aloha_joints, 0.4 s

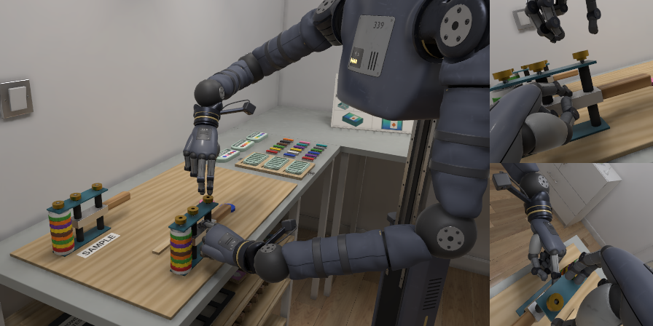R joints 40 53 -65 114 68 -51 -17, 422 -127 1029, 0 0 -100, 35 94 0, 53, tips 15 12 125, 23 79 126, 6 81 125, -10 40 66, -21 39 60. L joints 3 11 -34 75 104 -33 -76, 416 -60 891, 4 -69 -72, -64 54 -55, 0, tips 33 -78 94, 29 -111 121, 6 -40 64, -10 -37 59, -22 -38 54. Torso joints 910. Camera 623 767 1423, -29 -89 -35, -96 29 4
[0.054, 0.196, -0.590, 1.304, 1.808, -0.583, -1.330, 0.00, 0.033, -0.078, 0.094, 0.029, -0.111, 0.121, 0.006, -0.040, 0.064, -0.010, -0.037, 0.059, -0.022, -0.038, 0.054, 0.698, 0.921, -1.126, 1.998, 1.187, -0.889, -0.304, 0.56, 0.015, 0.012, 0.125, 0.023, 0.079, 0.126, 0.006, 0.081, 0.125, -0.010, 0.040, 0.066, -0.021, 0.039, 0.060, 0.910]

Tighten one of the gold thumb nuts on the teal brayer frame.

[0.069, 0.205, -0.616, 1.279, 1.772, -0.563, -1.285, 0.00, 0.033, -0.078, 0.094, 0.022, -0.080, 0.127, 0.006, -0.040, 0.064, -0.010, -0.037, 0.059, -0.022, -0.037, 0.055, 0.813, 0.836, -1.199, 1.795, 1.564, -1.043, -0.957, 0.35, 0.015, 0.021, 0.125, 0.023, 0.069, 0.126, 0.006, 0.070, 0.125, -0.010, 0.040, 0.066, -0.020, 0.039, 0.059, 0.911]
